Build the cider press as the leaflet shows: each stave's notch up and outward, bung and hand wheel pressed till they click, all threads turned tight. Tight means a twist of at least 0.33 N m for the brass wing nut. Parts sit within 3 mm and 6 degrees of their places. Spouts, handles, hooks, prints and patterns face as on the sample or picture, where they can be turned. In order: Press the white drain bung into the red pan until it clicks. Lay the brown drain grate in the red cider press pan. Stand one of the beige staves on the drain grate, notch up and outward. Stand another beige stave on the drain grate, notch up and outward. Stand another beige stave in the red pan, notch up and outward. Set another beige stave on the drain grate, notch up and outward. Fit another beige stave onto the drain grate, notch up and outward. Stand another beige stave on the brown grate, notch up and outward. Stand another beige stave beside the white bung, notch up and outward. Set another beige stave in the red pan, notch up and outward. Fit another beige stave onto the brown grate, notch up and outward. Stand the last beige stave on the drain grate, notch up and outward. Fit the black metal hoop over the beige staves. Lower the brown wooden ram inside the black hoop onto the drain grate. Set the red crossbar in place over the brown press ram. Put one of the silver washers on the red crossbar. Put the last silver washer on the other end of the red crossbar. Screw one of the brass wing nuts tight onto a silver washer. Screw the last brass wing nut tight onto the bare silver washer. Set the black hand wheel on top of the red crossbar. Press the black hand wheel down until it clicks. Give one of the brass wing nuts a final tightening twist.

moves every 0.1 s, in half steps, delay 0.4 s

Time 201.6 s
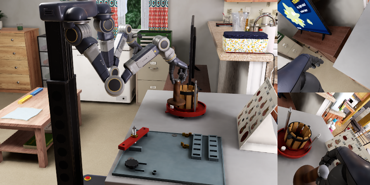C519 R554615637500600500588500547027t515524624i524566625m506566625r490543556l478542551e477608593 L500618771498600491438492422096t515512623i521394624m504394625r487393622l472396602e457627721

R534472594
R534476594502504499500
R533482593502506499500
R532498587
R529514577501504498500
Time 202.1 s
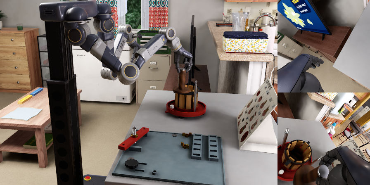C519 R564607663499600500590500543027t515524624i524566625m506566625r490543556l478542551e492596606 L500618771498600491438492422096t515512623i521394624m504394625r487393622l472396602e457627721

R517526547
R505530519
R500520500
hold
hold
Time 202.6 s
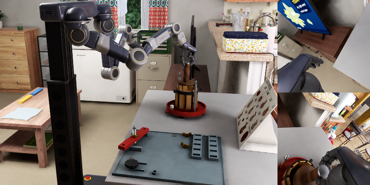C519 R574606688499600501592501539027t515524624i524566625m506566625r490543556l478542551e500584624 L501618771498600491438492422096t515512623i521394624m504394625r487393622l472396602e457627721

hold
hold
hold
hold
R497496495
